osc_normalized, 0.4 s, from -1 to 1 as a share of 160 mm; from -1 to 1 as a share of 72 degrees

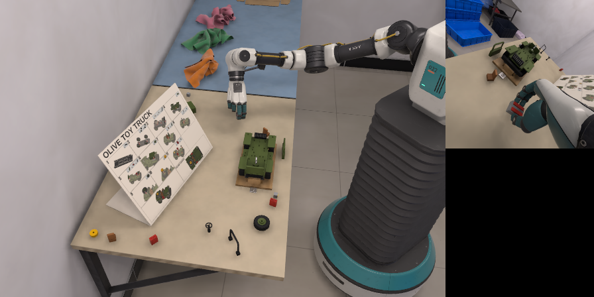R 471 -516 845, 1 0 -100, 52 85 1, 21, tips 15 27 124, 23 64 125, 6 64 125, -10 43 56, -22 42 51. Base. Camera 1229 494 1877, -39 -60 -70, -83 56 -1

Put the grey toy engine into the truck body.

[0.000, 0.006, 0.296, 0.001, 0.003, -0.014, 0.86, 0.000, 0.000, 0.000, 0.000, 0.000, 0.000, 0.000, 0.000, 0.000, 0.000, 0.000, 0.000, 0.000, 0.000, 0.000, 0.000, 0.000, 0.000]
